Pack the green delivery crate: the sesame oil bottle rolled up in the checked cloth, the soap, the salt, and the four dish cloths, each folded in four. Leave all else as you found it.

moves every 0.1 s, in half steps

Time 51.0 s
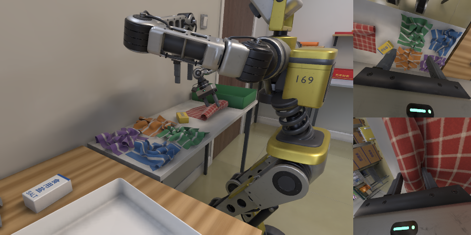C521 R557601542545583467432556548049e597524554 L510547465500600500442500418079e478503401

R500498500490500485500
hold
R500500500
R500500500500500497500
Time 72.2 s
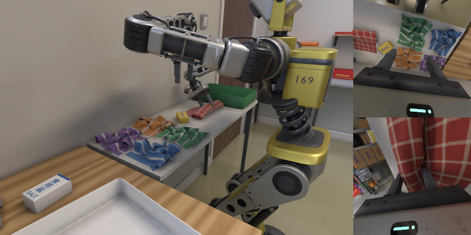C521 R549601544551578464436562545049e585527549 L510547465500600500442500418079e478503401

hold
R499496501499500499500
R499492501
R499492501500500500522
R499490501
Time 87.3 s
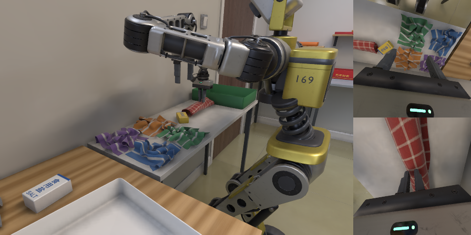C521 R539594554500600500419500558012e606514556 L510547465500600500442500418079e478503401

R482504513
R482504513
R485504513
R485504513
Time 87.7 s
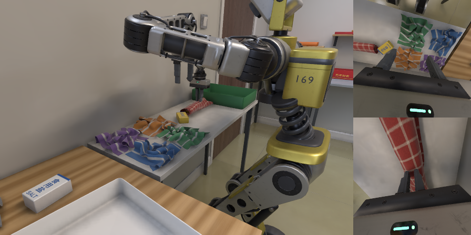C521 R535594557500600500419500558012e603514556 L510547465500600500442500418079e478503401

R482506513
R482506513
R482504513
R484504515
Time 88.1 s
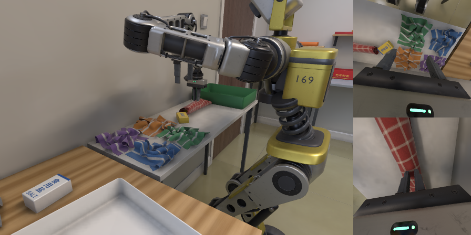C521 R531594560500600500419500558012e599515555 L510547465500600500442500418079e478503401

R485506513
R484506512
R488508511
R491508508
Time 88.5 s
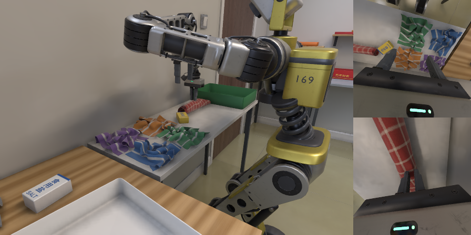C521 R528594562500600500419500558012e595516554 L510547465500600500442500418079e478503401

R497508505
hold
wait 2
R501502501
R500496503
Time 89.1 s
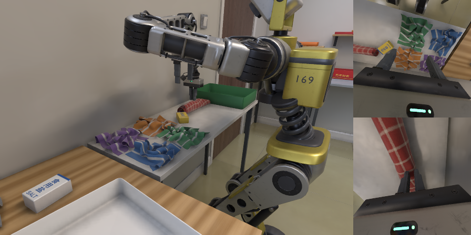C521 R527594563500600500419500558012e595517554 L510547465500600500442500418079e478503401

R496486504
R496480504501498501505e496482498
R497484503e499482499
R499492501500500500512e501492499
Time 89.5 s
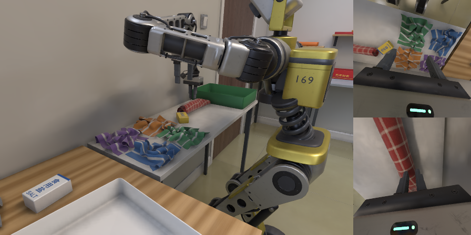C521 R526591564500600500418500557017e594514553 L510547465500600500442500418079e478503401

R500496500501500501500e501500501
R503498497504500502511
R503500495503500503500
R505502493504500504511
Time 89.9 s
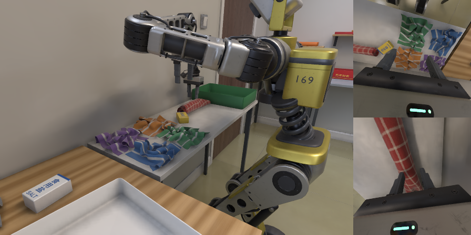C521 R526591563499600502418498557040e595513554 L510547465500600500442500418079e478503401

R506500495505500506500
R507500493504500507512
R509500492505500509500
R512500489506500510511
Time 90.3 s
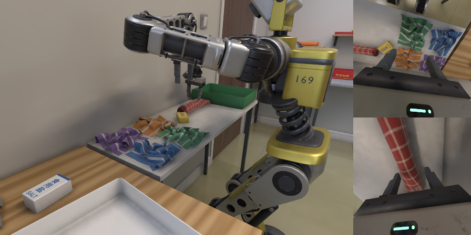C521 R528591562493600506418491557063e600513555 L510547465500600500442500418079e478503401

R512500487506500510500
R514500485506500510512
R515500484509500510500
R517500483509500513505
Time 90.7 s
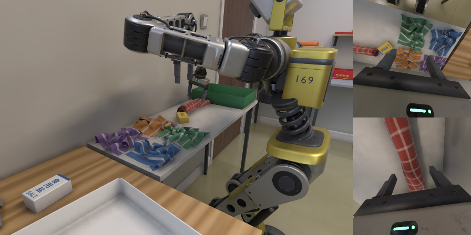C521 R530591559486599510419483556086e607511556 L510547465500600500442500418079e478503401

R514500485508500512500
R512500489504500507500
R505500493503500503500
hold
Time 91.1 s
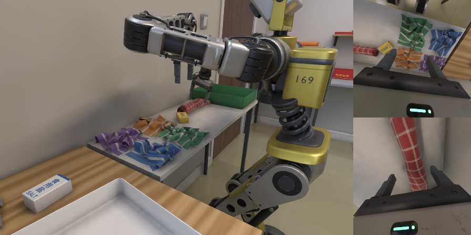C521 R533591556479597515421474556091e611511557 L510547465500600500442500418079e478503401

R500500500500500500500
hold
R500500500500500500497
R496506501500500500497
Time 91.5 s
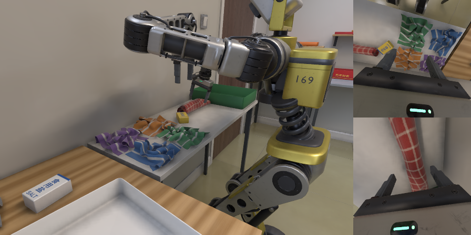C521 R533591556479597516421474555088e611511557 L510547465500600500442500418079e478503401

R491514505499500501496
R488522508
R487526509
R488528508
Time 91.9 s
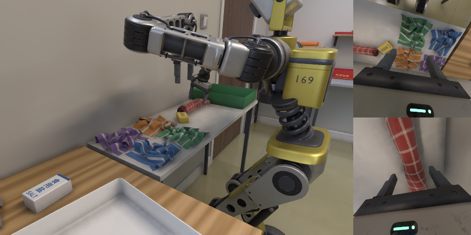C521 R531595557479597515421474556084e609514557 L510547465500600500442500418079e478503401

R490528506
R494526505
R496526504
R497522503
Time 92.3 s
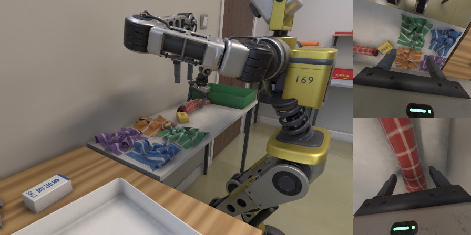C521 R530600559479597515421474556084e606516556 L510547465500600500442500418079e478503401

R497514500
R500506500
R500502500
hold
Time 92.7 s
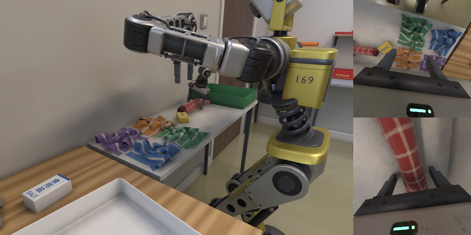C521 R529603559479597515421474556084e605517556 L510547465500600500442500418079e478503401

hold
R499500501500500500493
hold
R500500500500500500493
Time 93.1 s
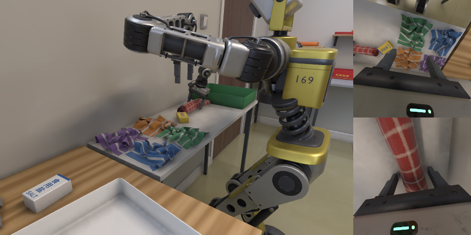C521 R529603559479597515421474556071e605517556 L510547465500600500442500418079e478503401

hold
R500500500500500500493
hold
R500500500500500500493
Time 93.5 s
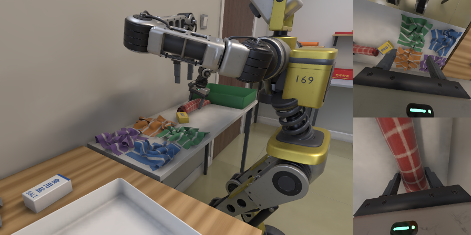C521 R529603559479597515421474556057e605517556 L510547465500600500442500418079e478503401

hold
hold
hold
R500500500500500500493
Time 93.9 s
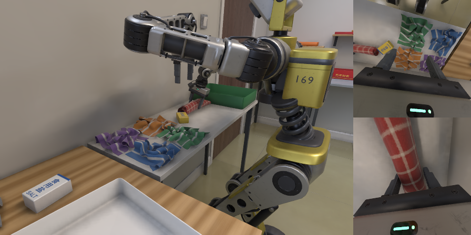C521 R529603559479597515421474556050e605517556 L510547465500600500442500418079e478503401

hold
R500500500500500500493
hold
hold
hold
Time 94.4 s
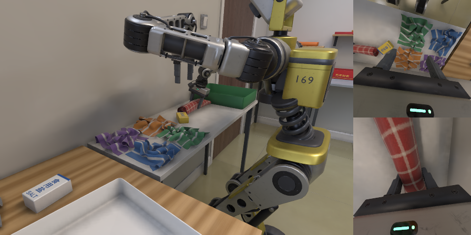C521 R529603559479597515421474556049e605517556 L510547465500600500442500418079e478503401

R501494499496502496493
R504488499492502491504
R507478496491500487500
R512468495491500484500e489478497
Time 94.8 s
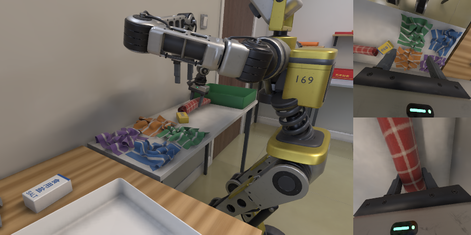C521 R531600558486599510420483557049e604517556 L510547465500600500442500418079e478503401

R516458494488498484500
R519452497488496484500
R527444500490490485500
R532438503491484484500
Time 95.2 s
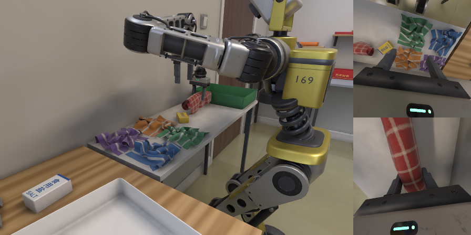C521 R535590558498600501416498554049e604512556 L509547465500600500442500418079e478503401

R538432509492476485500
R542434517492472485500
R541448519495472488500
R537462523498474491500
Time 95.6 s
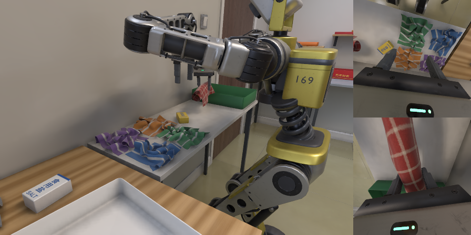C521 R544577561508600497407508536049e609508556 L510547465500600500442500418079e478503401

R535472528499472493500
R535478530499472493500
R536482532499472493500
R536482535500472494500
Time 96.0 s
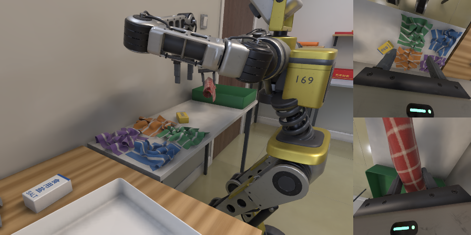C521 R552573568513599499402513516049e614507556 L510547465500600500442500418079e478503401

R536484538500470494500e521494500
R536486538500470494500e518492500
R537488539500470494500e518494500
R539488540500468494500
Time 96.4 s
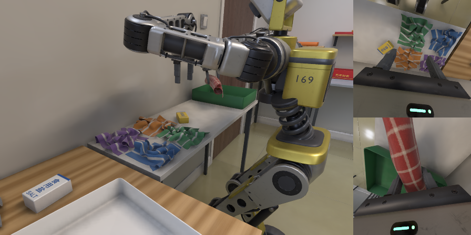C521 R560571576517599502402517494049e618505556 L510547465500600500442500418079e478503401

R537490542500470494500
R534490542500470494500
R536494543499470496500
R536496543499470496500
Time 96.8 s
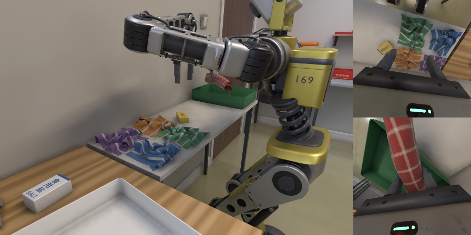C521 R567569585519598506406520472049e623506556 L509547465500600500442500418079e478503401

R536498543502472496500
R534500542502472496500
R534500542500472497500
R534504544500470497500
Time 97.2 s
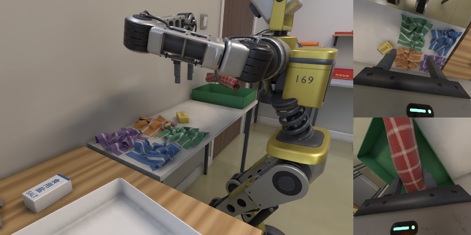C521 R575570594520597510415523453049e627508556 L510547465500600500442500418079e478503401

R534506544502470496500
R534508544503470497500
R534508544501470499500
R534510544501470499500
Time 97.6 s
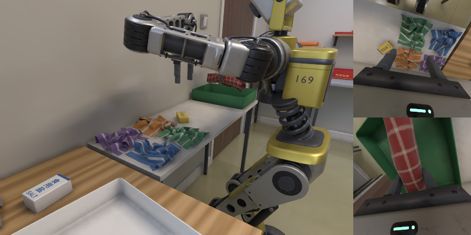C521 R582572604519597516428524435049e631510556 L510547465500600500442500418079e478503401

R530510543503474500500
R523510535503478500500e509494498
R516506524501484499500e499474496
R506500510e499480496
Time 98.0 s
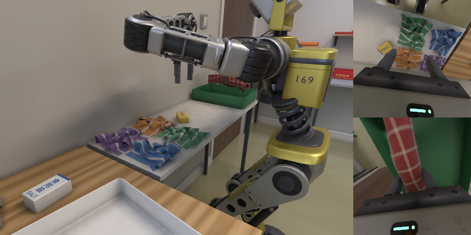C521 R587574611517597520438526426049e633508555 L510547465500600500442500418079e478503401

Re499492499
hold
hold
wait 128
R504508502501498499500
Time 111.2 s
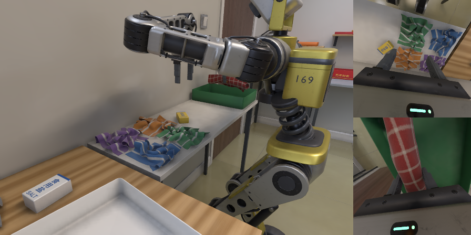C521 R587574611517597520438526426049e633507555 L510547465500600500442500418079e478503401

R508522506504496496500e506516500
R512536511506496495500e508528500
R515544514509496495500
R516546515509496495500
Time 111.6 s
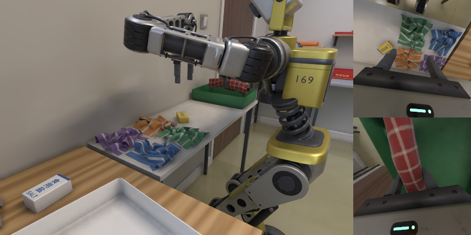C521 R590583613520595525441532425049e633512555 L510547465500600500442500418079e478503401

R516544515509496495500
R515542516506498495500
R515540516506500495500
R513538515506500495500e494524502
